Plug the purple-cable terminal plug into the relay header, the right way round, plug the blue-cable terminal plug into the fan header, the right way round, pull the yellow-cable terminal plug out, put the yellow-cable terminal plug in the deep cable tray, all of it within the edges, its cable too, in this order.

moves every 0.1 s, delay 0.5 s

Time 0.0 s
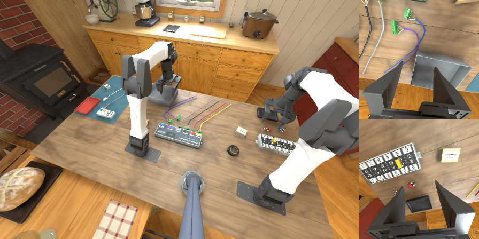C554 R617631337499600499406499533075 L479629388500600499406501535075

hold
L504500494500493502500
L511500485501482504496
L517502475502468506500
L523503468504456508500
L526504466506447509500
L526506467509443510496
L522509470512441510500
L518511474514441510500
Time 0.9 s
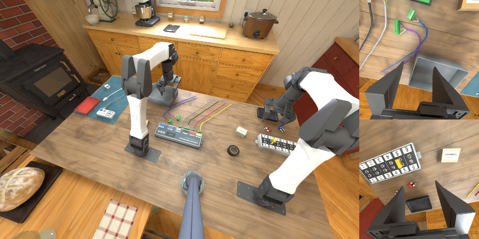C554 R617631337499600499406499533075 L481630386498600499403498522071

L513511479516443508500
L508512484518446507500
L503516489516457505500
L501522494511473504497
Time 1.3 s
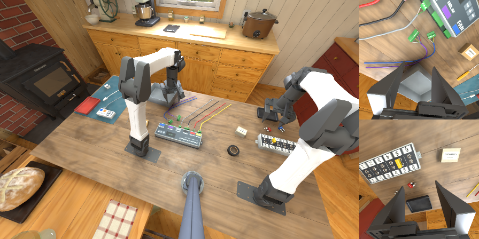C554 R617631337499600499406499533075 L488632376488599500405489470067

L500521498505487502500
L500513499
hold
L499503500
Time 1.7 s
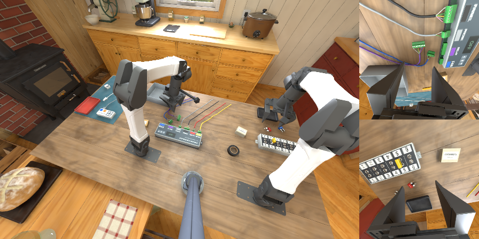C554 R617631337499600499406499533075 L494636367475597504454492412067

hold
hold
L501514498501500499500
L502525498502500498500
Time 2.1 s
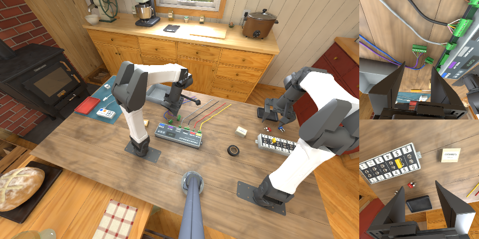C554 R617631337499600499406499533075 L494642366472596506470497405064

L502533497
L502532498501500498500
L502528498
L500523497
L499518497
L500514497
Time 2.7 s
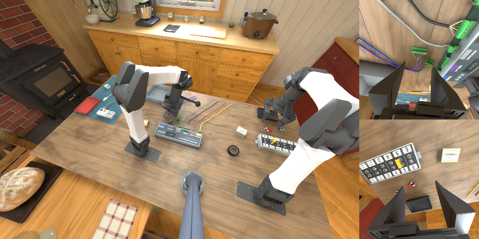C554 R617631337499600499406499533075 L494646366473596506470498405064

hold
L500507498
hold
hold
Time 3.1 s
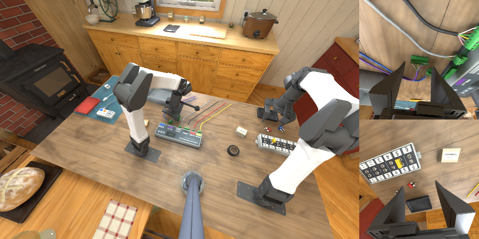C554 R617631337499600499406499533075 L495655366475596508470500405064

L500504497499500500460
L500504498499500500460
L500504498499500501460
L501503498499500500490
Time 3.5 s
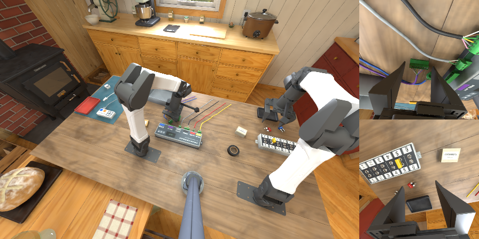C554 R617631337499600499406499533075 L495657366475596508470500405064

L500503498499500500490
L500503498499500500490
hold
hold
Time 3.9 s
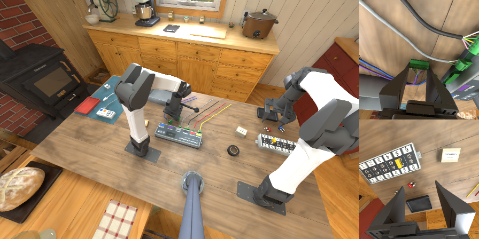C554 R617631337499600499406499533075 L495657366475596508470500405041

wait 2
L502485500500501499500
L503469502500503498500
L505461499498513497500
L506464495495526495500
L505479490491541495500
L502492489488551495500
L499499492488557495500
L496502496488559494500
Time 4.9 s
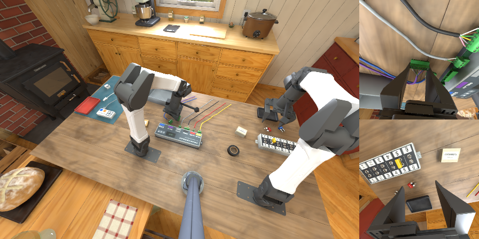C554 R617631337499600499406499533075 L494655365474596507469498405040

L495505500490559494500
L493506502491558494500
L492508502493551494500
L492510499494542495500
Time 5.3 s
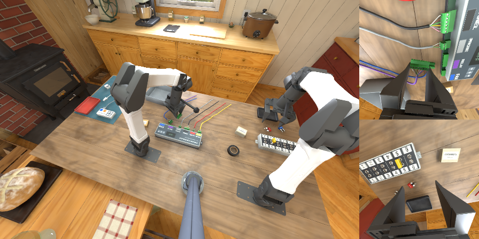C554 R617631337499600499406499533075 L496647363480598507440493420040

L494512492497528496500
L494513485498515497500
L495511484
L498505488
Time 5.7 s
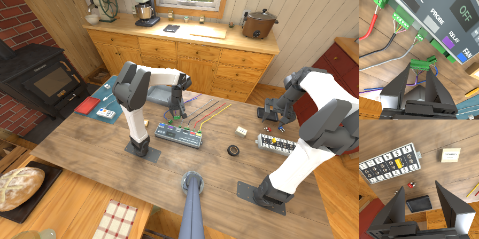C554 R617631337499600499406499533075 L493648361491600503401491488040

L499502491
L499502492
hold
hold
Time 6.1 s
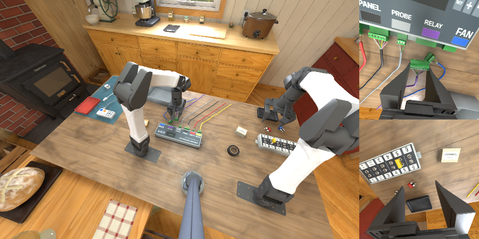C554 R617631337499600499406499533075 L491651360496600501403496525040

hold
L502499498501500499500
hold
hold
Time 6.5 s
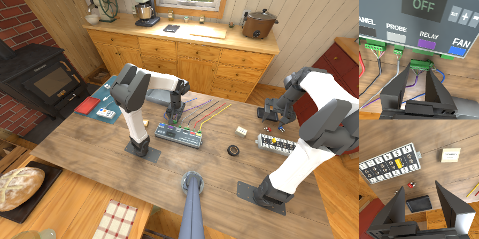C554 R617631337499600499406499533075 L490653356497600500404497527040

hold
L499501499499502502500
L498501498497504505500
L497502497498504504500
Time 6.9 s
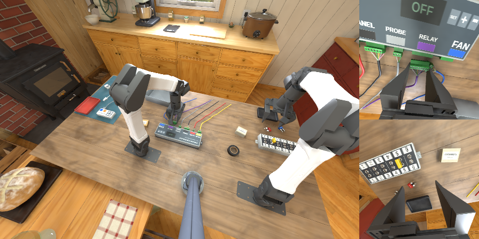C554 R617631337499600499406499533075 L490654355497600500404497528040

L498502496500502502500
L498501496
L498501495500500500500
L498500494
L497500492
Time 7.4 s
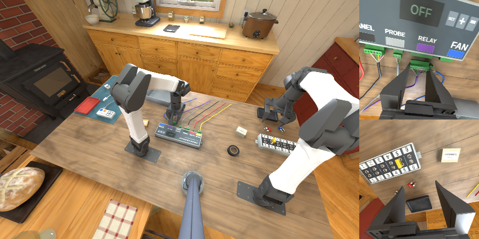C554 R617631337499600499406499533075 L489654354494600499405494530040

L494500487496500502500
L491499483494500503500
L492498484494500503500
hold
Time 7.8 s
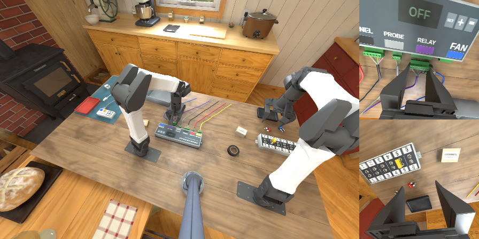C554 R617631337499600499406499533075 L489654354494600500405494531040

hold
hold
L485495472488500506500
L476491457480500510500
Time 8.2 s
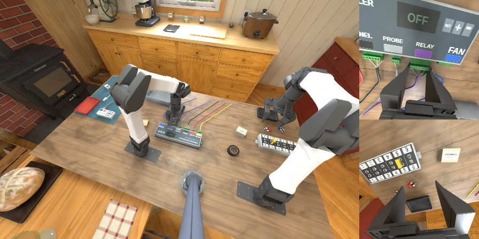C554 R617631337499600499406499533075 L488655352493600498405494531040

L463483434470500516500
L450473410459499523500
L437458390448498530500
L428444373439497536500
L427441370437496537500
L431443377441497535500
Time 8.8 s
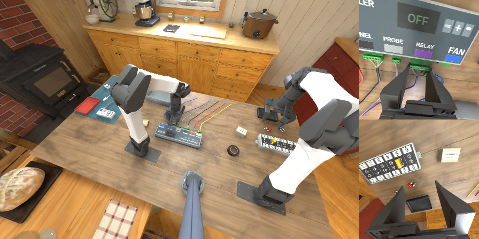C554 R617631337499600499406499533075 L488655352493600497405494531040

L445459401453498527500
L461477428468499518500
L480489461483500509500
L495498487496500502500
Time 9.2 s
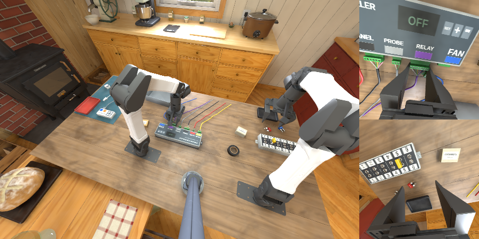C554 R617631337499600499406499533075 L487655349492599495405494531040

L497500492497500501500
L497500492497500501500
L497500491
hold
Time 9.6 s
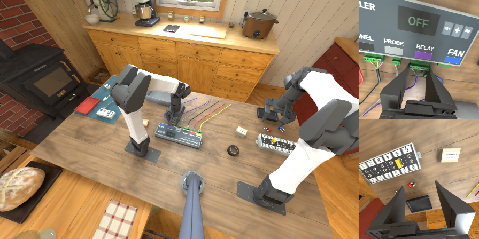C554 R617631337499600499406499533075 L488655350492600497405493531040

R498500502500500500496 L497500491497500501513
R490503512502500501500
R480506525504499502493 L498498492
R466507537506499503500 L502484499499500499500
R455507544507499504494 L507469508502500497503
R447507544506499505500 L506457521502499497500
R443507542506499506493 L502455531501498497506
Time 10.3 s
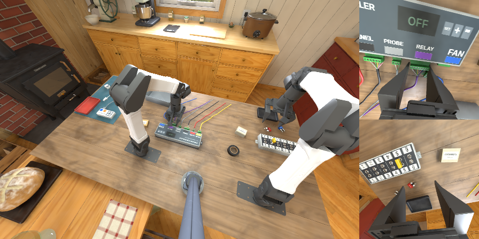C554 R617631337499600499406499533071 L488655351492600498405493531053

R438508539506498507500 L494461543499497497500
R435509535505498507494 L488471552498497497506
R432509531505498508500 L481479558498497497500
R431509527504498508494 L475481559499497497505
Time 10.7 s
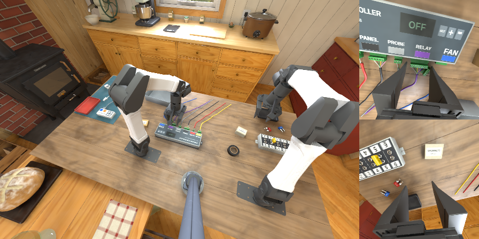C554 R608633346496600504405495532058 L488652351491600497405493531056

R429509523503498508500 L469483556500497497500
R427510519503498508494 L467485551500497497500
R426510515502498509500 L470490540
R426509510502497509494 L477493529500498498500
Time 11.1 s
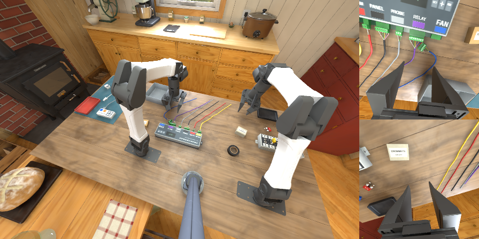C554 R588635359489599511405486529045 L487638364495600498404496528068

R426508507501497509500 L485497516
R425507503500497509495 L493499508
R424507498500497509500
R424508492499497509494
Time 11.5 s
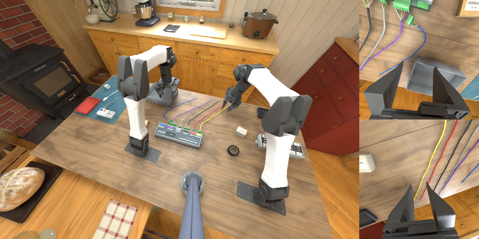C554 R562638367479597515407476526033 L476631385499600498403500524073

R426508487498497509500
R427508485498497509494
R427507481498496509500
R428506478497496509500
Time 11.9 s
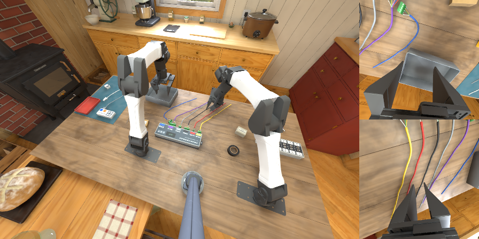C554 R537640369469594515409466523022 L471630391500600499403500523073

R432507475497496509500
R440508476496496508500
R459511481
R478514488499498503503
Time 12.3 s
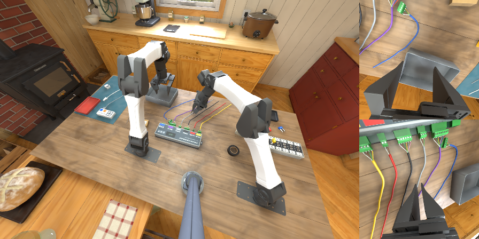C554 R516642365461591513411459520010 L471630391500600499403500523073

hold
R497511495498500501495
hold
R497497498
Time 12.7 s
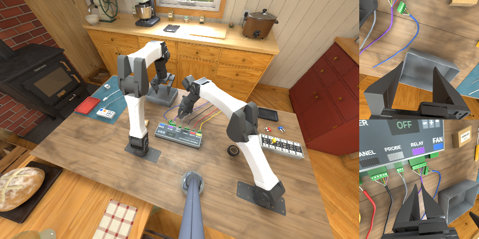C554 R492644357451587508415451518010 L471630391500600499403500523073

hold
hold
hold
R496495498503496504500
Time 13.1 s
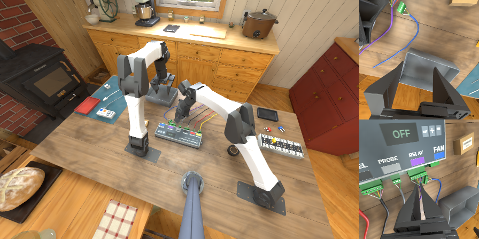C554 R489648355451587507415450517007 L471630391500600499403500523073

R494496497506493506500
R495498497
R496499496
R496499496502498502500
R496499496
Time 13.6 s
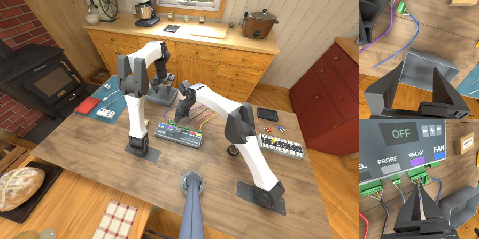C554 R489648354450587507415450517007 L471630391500600499403500523073

R496498496
R496499494501498501500
R494501483498496500500
R492505473494495500500
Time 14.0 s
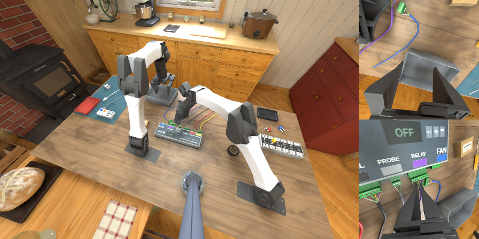C554 R488650354447585507416447511007 L471630391500600499403500523073

R492505472493495499500
R493506475
hold
hold
